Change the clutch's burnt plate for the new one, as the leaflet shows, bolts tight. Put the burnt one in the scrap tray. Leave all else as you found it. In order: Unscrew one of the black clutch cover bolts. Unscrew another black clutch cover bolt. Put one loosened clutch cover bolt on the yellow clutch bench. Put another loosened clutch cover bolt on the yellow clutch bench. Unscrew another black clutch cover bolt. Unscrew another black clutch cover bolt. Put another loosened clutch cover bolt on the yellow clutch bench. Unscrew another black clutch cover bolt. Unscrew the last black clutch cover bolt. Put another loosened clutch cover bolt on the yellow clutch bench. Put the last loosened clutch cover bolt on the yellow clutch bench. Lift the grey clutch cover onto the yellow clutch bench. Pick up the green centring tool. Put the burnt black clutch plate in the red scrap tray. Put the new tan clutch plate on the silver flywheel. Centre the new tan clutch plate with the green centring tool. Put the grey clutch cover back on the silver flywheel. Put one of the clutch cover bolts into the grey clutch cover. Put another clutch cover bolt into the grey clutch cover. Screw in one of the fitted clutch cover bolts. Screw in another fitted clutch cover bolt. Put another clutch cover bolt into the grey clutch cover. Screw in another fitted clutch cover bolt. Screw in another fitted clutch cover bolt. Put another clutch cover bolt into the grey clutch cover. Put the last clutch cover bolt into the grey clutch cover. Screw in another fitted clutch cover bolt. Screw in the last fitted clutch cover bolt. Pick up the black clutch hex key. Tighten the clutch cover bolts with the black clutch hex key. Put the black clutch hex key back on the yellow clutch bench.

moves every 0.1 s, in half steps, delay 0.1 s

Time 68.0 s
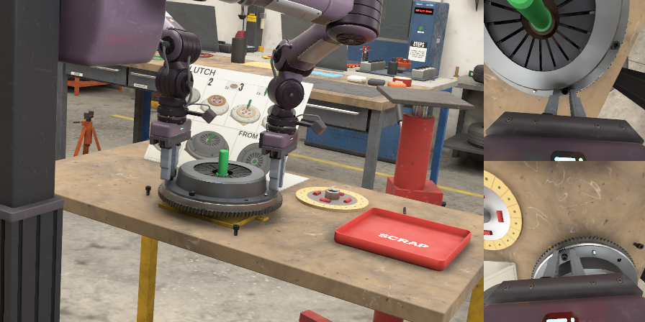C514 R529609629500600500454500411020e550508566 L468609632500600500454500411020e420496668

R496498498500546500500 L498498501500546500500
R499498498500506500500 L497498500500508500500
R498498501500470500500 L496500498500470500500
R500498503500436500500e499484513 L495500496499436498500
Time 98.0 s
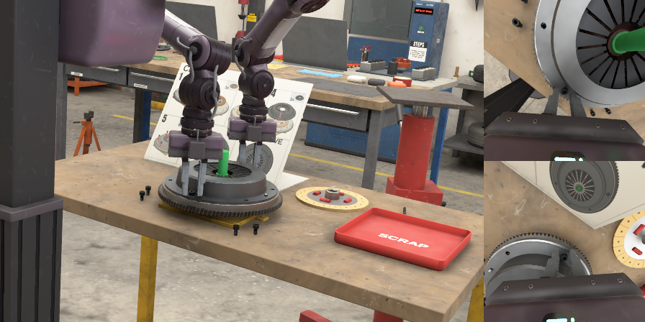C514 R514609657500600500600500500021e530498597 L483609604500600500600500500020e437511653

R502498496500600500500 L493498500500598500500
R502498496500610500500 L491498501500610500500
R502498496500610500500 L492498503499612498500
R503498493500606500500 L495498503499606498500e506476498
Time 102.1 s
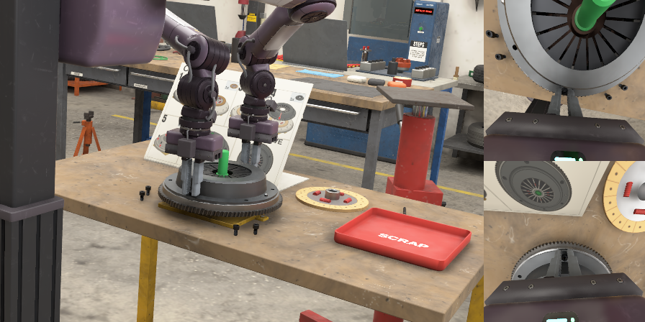C514 R514609657500600500598500479012e531499596 L483609605500600500598500480012e436513653

R495498496500424500508 L502498499500426500508
R496498498500456500500 L499498498500456500500
R499498498500494500500 L497498500500492500500
R500498500500528500500 L496498498499528498500e503482505
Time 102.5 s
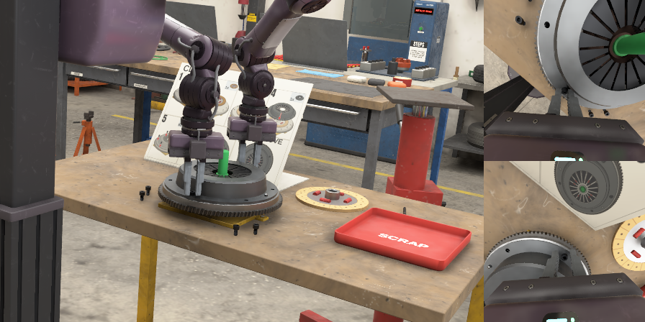C514 R514609657500600500599500516022e530496597 L484609605500600500599500517012e435515653

R502498499500564500500 L494498499500564500500
R500498497500592500500 L493498500500592500500
R505498497499606498500 L493500500500606500500
R504500495499610498500 L493500500500610500500
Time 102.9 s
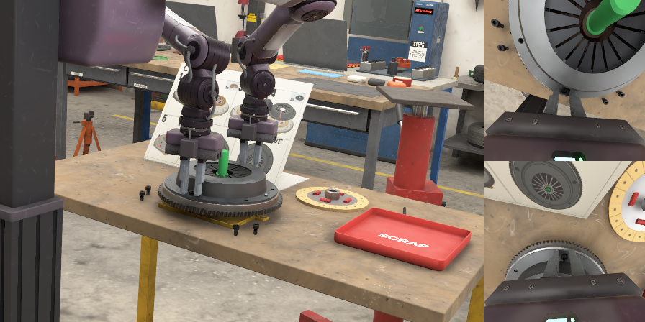C514 R515609657500600500588500453020e532502595 L483609605500600500588500453020e438508653

R501500494500608500500e505526489 L494498502500608500500
R501498494502600499480 L495498503500600500480
R500496497502574499500 L495498503500576500500e500488503
R499498496500544500500 L496498501499544498500
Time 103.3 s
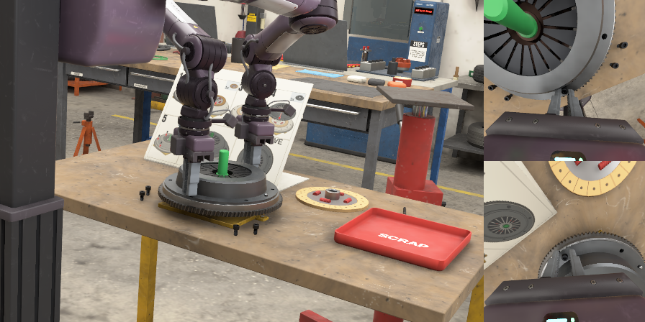C514 R515609656500600500539500408020e534506592 L482609605500600500540500408012e440502652

R497498500500508500500 L497498500499506498500
R496498501500472500500 L498498497500472500500
R494498502499436498500 L499498496500436500500
R494498502499410498500 L499498496500410500500
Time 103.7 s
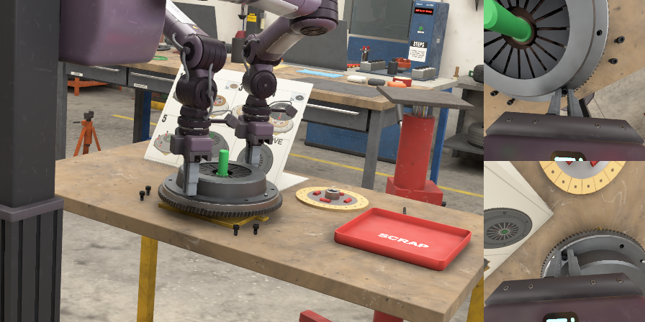C514 R515609656500600500544500410012e534507592 L482609605500600500544500410012e439504653

R492498503500394500500 L501498494500394500500e490530503
R491498501500388500500 L502498496500388500500
R492498499500392500500e483468522 L502498496500392500500
R493498497500400500510 L503498498500402500510e492524499
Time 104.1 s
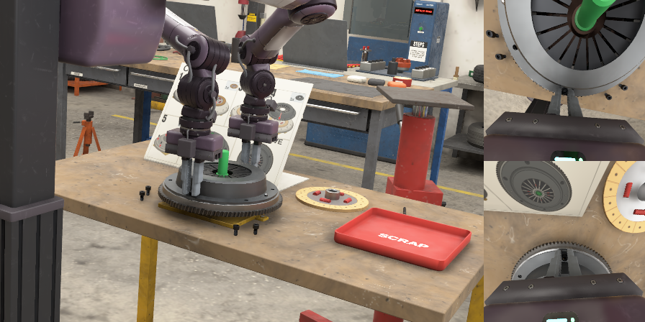C514 R514609657500600500595500470012e532502595 L483609605500600500595500470012e437511653

R495500496499426498508 L502498499499426498508e496510501
R498500497499456498500 L500498500500454500500
R498500497500492500500 L497500500500492500500
R500500497500528500500 L496500498500530500500
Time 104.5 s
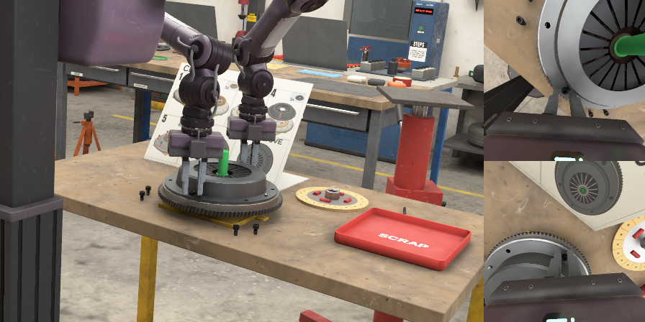C514 R514609657500600500599500515020e530496598 L483609605500600500599500515020e436514653

R502498499500564500500 L496498498500564500500
R503496498500592500500 L494498499500590500500
R505498497500606500500 L493498500500606500500
R502498496500612500500 L491500501500612500500e513454501
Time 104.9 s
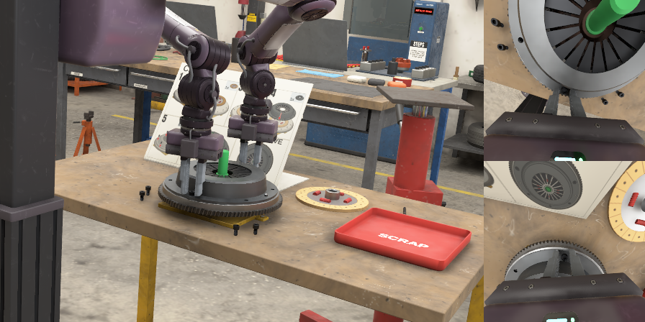C514 R515609657500600500593500463020e532500596 L483609605500600500593500463020e437511653

R501498494500610500500 L492500503500608500500
R501498494500600500480 L495498503500600500480e506470501
R500500497499574498500 L497498502499576498500
R499498498499544498500 L497498502500544500500
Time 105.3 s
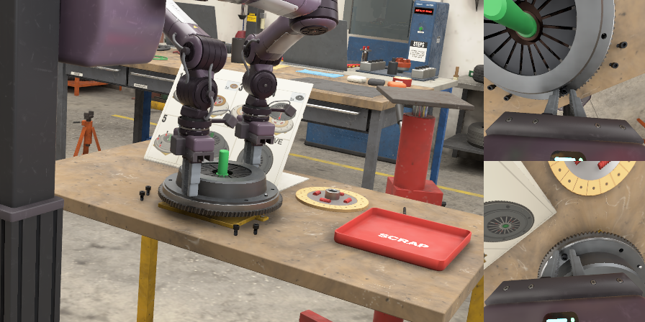C514 R516609656500600500534500406020e534507592 L482609605500600500535500406020e440502653

R496498498500506500500 L496498501500506500500
R496498501502472499500 L497498500500472500500
R494498502502436499500 L499500496500436500500
R494498502500408500500e488474518 L501500494500410500500
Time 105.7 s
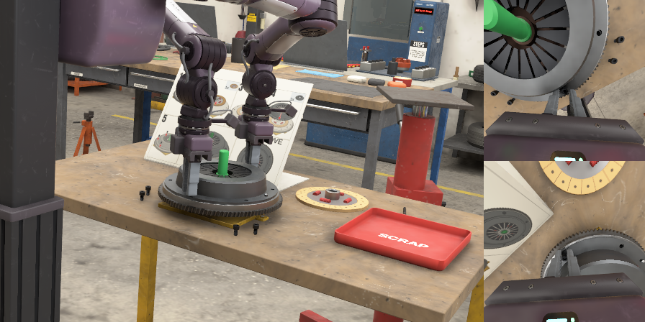C514 R515609656500600500543500410011e534507592 L482609605500600500544500410019e440502653

R492498503500394500500 L501498494500394500500
R491498501500388500500 L502498496500388500500
R492498499500392500500 L502498496500392500500
R493498497500402500510 L503498498500400500508
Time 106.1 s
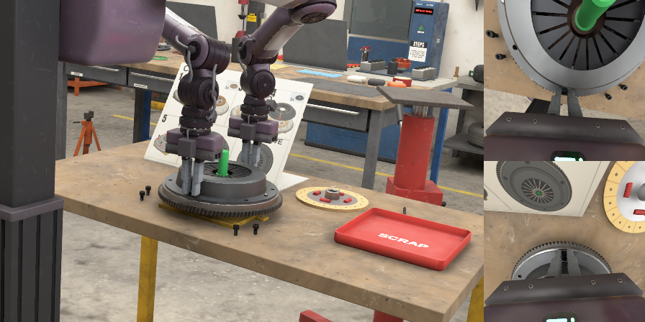C514 R514609657500600500598500480011e531500596 L483609605500600500598500480012e436513653

R495498496499426498500 L502498499500426500500e500502500
R498498497499452498500 L500498500500452500500
R498498497500476500500 L499498498500476500500e501494502
hold
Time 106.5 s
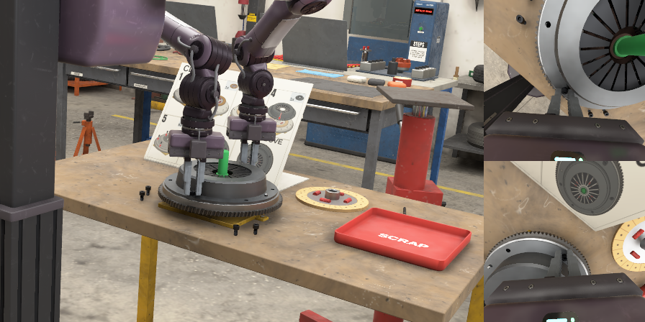C514 R514609657500600500598500520021e530497597 L484609604500600500598500521020e436513653

hold
L497500500
hold
hold
R499498498500516500500 L497498500500516500500
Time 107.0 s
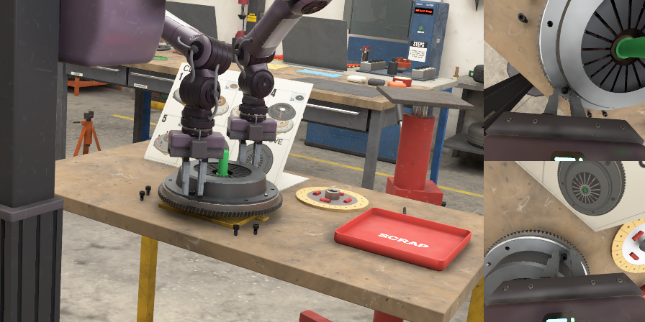C514 R514609657500600500598500520021e530497597 L484609604500600500598500521020e436513653

R499498498500538500500 L496498498500538500500
R502500499500566500500e500516497 L496498498502566499500
R503500498500590500500 L494500499500590497500
R503498498502604499500 L491500501500604500500
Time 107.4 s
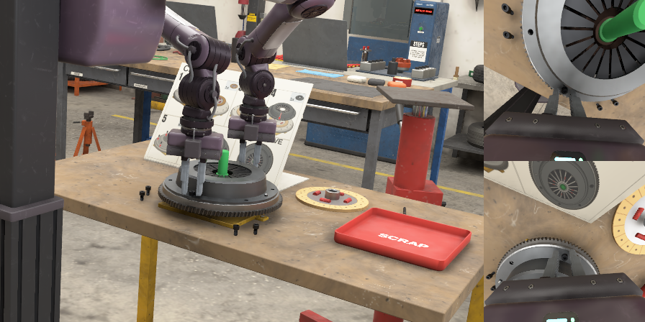C514 R514609657500600500596500472021e532500596 L483609604501600500596499473020e438508653

R502498496500610500500 L491498501500612500500
R504498495500610500500 L494498502500610500500
R501498494499600498480 L495498503500600500480e504482499
R499498496500574500500 L495498503500574500500
